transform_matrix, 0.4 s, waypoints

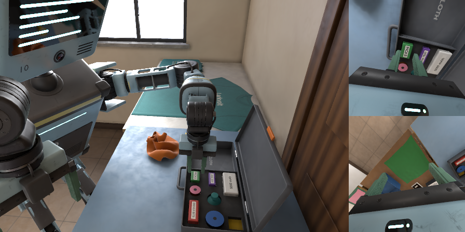R 487 -217 258, 0 0 -100, 0 100 0, 110. L 538 213 70, 0 1 -100, 87 50 0, 32. Base. Camera 818 -294 603, -51 70 -50, 81 59 0
right matrix: -1.000 0.000 -0.003 0.487 0.000 1.000 0.002 -0.217 0.003 0.002 -1.000 0.258; gripper: 0.110
left matrix: -0.497 0.868 -0.003 0.538 0.868 0.497 0.008 0.213 0.009 0.001 -1.000 0.070; gripper: 0.032
base: 0.000 0.000 0.000

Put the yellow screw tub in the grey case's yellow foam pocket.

left matrix: -0.497 0.868 -0.005 0.538 0.868 0.497 0.008 0.224 0.009 0.000 -1.000 0.100
